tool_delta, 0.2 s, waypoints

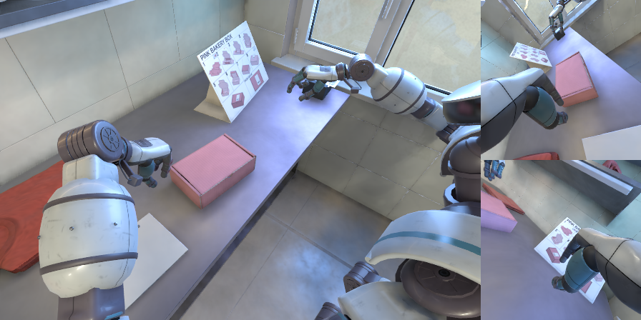R 256 603 942, -48 86 16, -86 -50 10, 24, tips 21 27 154, 22 88 155, 9 54 93. L -202 583 467, -6 100 7, -51 3 -86, 8, tips 21 -38 153, 24 -77 155, 8 -54 93. Camera 738, 3 73 68, 100 -4 0

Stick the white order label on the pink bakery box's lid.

R460460482494497513499t500500500i500501500m500500499 L500500500500500500501t500500500i500500500m499500500
